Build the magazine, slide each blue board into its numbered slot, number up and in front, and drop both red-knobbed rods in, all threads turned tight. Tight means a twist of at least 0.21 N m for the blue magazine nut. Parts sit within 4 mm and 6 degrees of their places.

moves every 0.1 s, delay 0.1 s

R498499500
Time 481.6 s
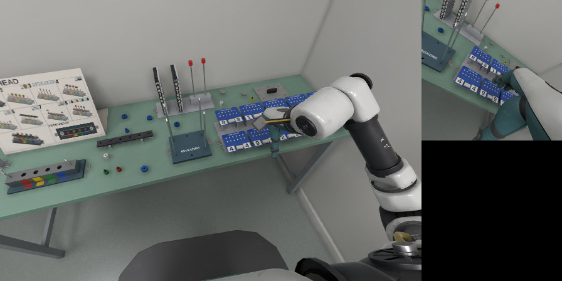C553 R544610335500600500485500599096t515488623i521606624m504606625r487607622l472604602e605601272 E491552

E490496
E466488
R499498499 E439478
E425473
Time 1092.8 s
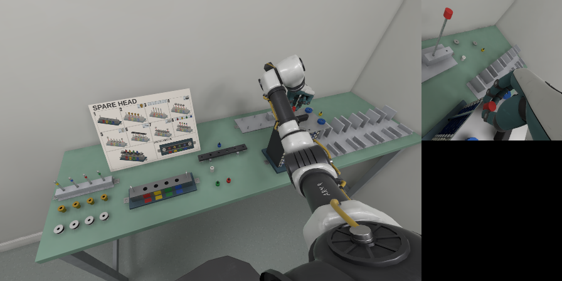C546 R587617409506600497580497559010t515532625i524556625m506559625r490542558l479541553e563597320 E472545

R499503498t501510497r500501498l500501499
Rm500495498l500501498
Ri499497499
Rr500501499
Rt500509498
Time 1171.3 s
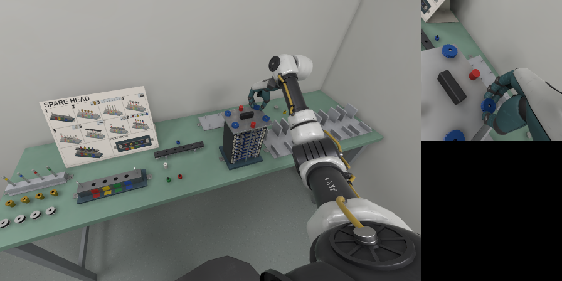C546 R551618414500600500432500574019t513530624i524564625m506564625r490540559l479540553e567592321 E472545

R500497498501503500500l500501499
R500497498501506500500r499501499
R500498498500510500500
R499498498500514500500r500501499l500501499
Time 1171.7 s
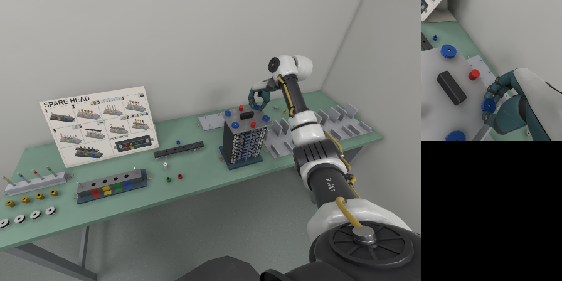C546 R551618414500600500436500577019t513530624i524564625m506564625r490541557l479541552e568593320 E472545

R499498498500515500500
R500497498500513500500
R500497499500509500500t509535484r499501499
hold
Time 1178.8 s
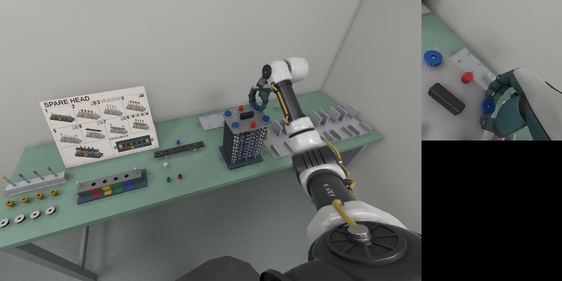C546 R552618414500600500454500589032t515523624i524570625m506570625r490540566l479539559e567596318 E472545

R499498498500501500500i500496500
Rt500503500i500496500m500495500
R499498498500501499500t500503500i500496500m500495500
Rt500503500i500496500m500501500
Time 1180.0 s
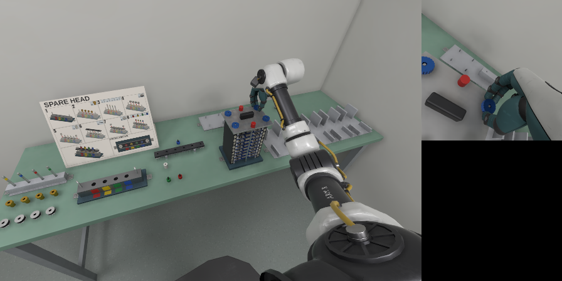C546 R551618414500600500475500597019t512530623i524563625m506565625r490540561l479540555e566600317 E472545

R500498498500515499500t508534485i497484494m500481491l500500498
R499497499500509500500r500501497l500501498
Rr500501497l500501498
R499498498
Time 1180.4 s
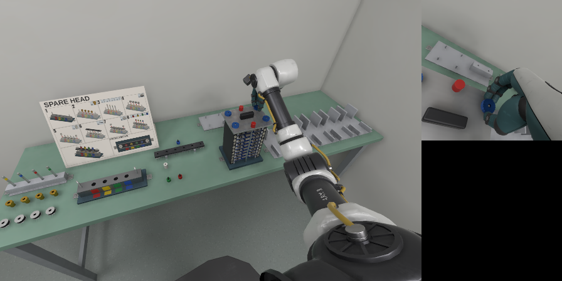C546 R551618414500600500489500599019t511530623i525563625m508564625r490541558l478540553e563601317 E472545

Rt511534485r500501498l500501498
hold
hold
R500498498500505500500t512534485r499502499
R500498498500510500500
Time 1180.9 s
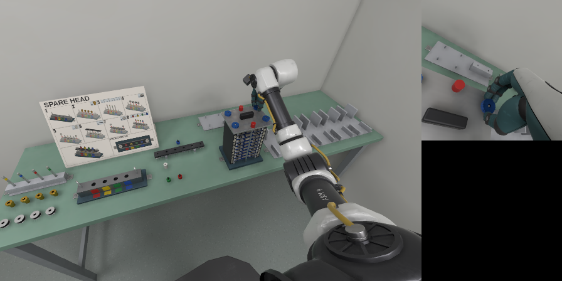C546 R551618414500600500491500600019t511530623i525563625m508564625r490542556l478541551e563601317 E472545

R499498498500514500500
R499498498500514500500t514534484
R499498498500509500500
hold
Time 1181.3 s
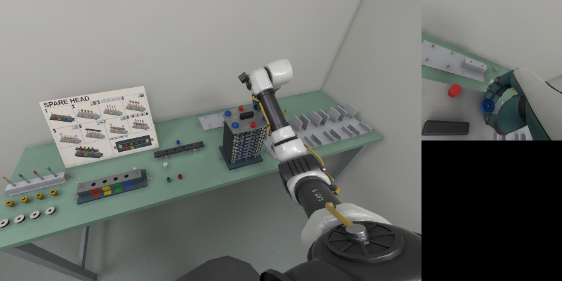C546 R552618414500600500507500600018t510530623i524564625m508564625r490543556l478541551e559603317 E472545

hold
Rt512526490i497486496m497485494
Rt505509498i499495499m499495498
Rt500499500i500501500m500501500
Rt500497500i500503500m501503500
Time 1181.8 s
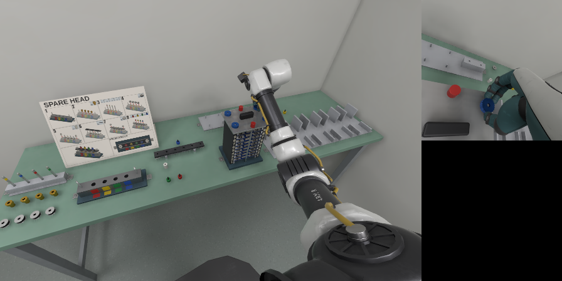C546 R551618414500600500507500600021t510529623i525565625m508565625r490543556l478541551e559603317 E472545

Rt500495500i500505500m501505500
Rt503484500i500516500m500515500r500498504l500499504
Rt504485501i499513500m499516500r500499503l500499503
Rt504490501i499508500m498509500r500498507l501498506
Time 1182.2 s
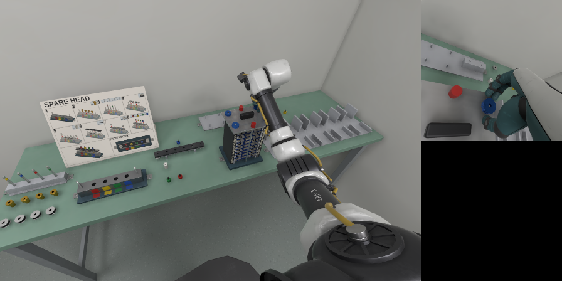C546 R551618414500600500507500600047t512517624i525578625m508578625r490542559l478541553e559603317 E472545

Rm499501500r500500504l500500503
Rm499498500r500500504l500500503
R500497498t501501500r500500502l500500502
R500493498r500500502
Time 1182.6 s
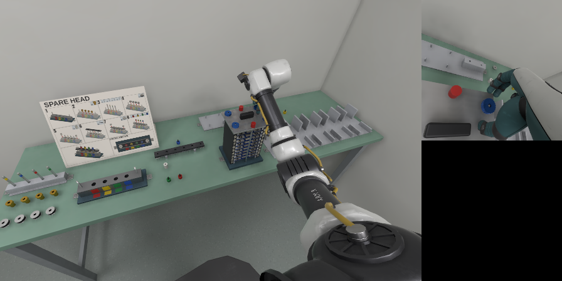C546 R551618414500600500507500600051t514514624i524579625m506580625r490541563l478540557e559603317 E472545

R500488498
R500478498r500500501l501500501
R500470495r500499501
R503463487
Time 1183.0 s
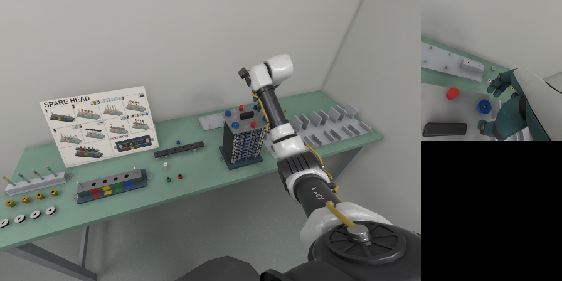C546 R552611413500600500507500600050t515514624i524579625m506580625r490541565l478540559e559600319 E472545

R506462479r500499501
R508460473l500499501
R509459470
R508463472499500500500
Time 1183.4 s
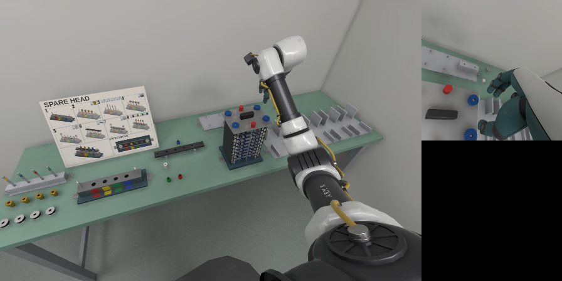C546 R555596404500600500507500600050t515514624i524579625m506580625r490540566l478539560e568597318 E472545

R506470477
R503478484
R502485490
R501492495
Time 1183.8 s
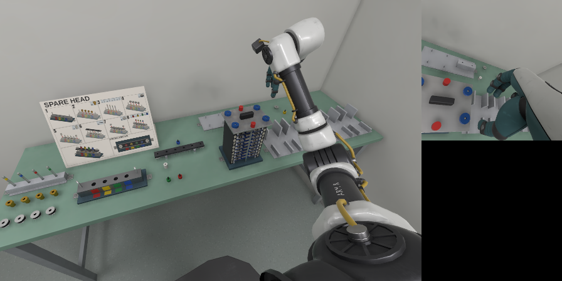C546 R557587398500600500508500600050t515514624i524579625m506580625r490540566l478539560e574593318 E472545

hold
R499498498
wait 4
R500499499
hold
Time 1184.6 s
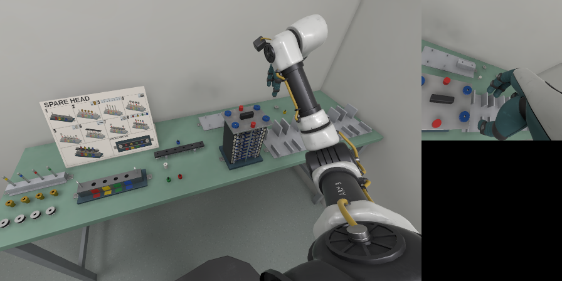C546 R557587397500600499507501600050t515514624i524579625m506580625r490540566l478539560e575593317 E472545

hold
R499498499
hold
hold
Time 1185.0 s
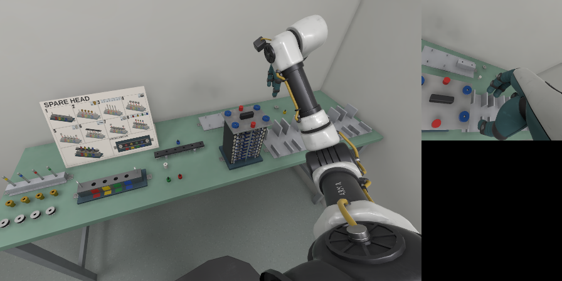C546 R557587397500600499507501600050t515514624i524579625m506580625r490540566l478539560e575593317 E472545

hold
hold
hold
hold
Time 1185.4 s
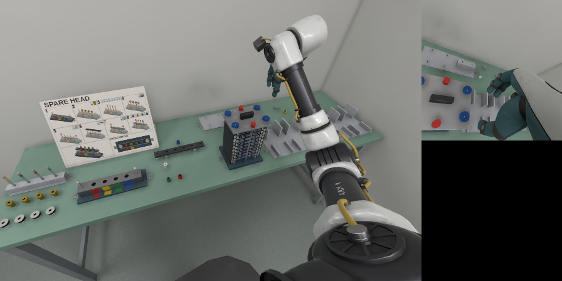C546 R557587397500600499507501600050t515514624i524579625m506580625r490540566l478539560e575593317 E472545

done
